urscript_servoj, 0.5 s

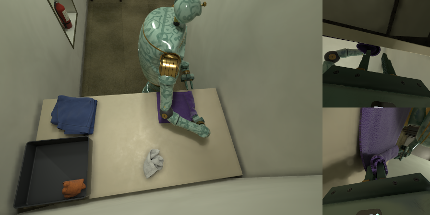R joints 7 27 11 80 137 -148 -167, 319 -309 37, -22 79 -58, -58 37 73, 6. L joints -17 5 -24 97 100 -52 92, 272 -56 28, 33 -93 -17, 94 33 1, 32. Torso joints 385. Base. Camera 19 -831 1186, 3 43 -90, 99 14 10
servoj([0.1219, 0.4782, 0.1884, 1.4022, 2.3928, -2.5878, -2.9071]) # right
rq_move(241) # right
servoj([-0.2970, 0.0795, -0.4166, 1.6922, 1.7432, -0.9051, 1.5998]) # left
rq_move(181) # left
set_torso([0.385])
set_base([0.000, 0.000, 0.0000])

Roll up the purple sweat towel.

servoj([0.1217, 0.4776, 0.1892, 1.4032, 2.3913, -2.5875, -2.9069]) # right
rq_move(247) # right
servoj([-0.2720, 0.0557, -0.4207, 1.6419, 1.7849, -0.9184, 1.5564]) # left
rq_move(167) # left
set_base([0.000, 0.000, 0.0002])
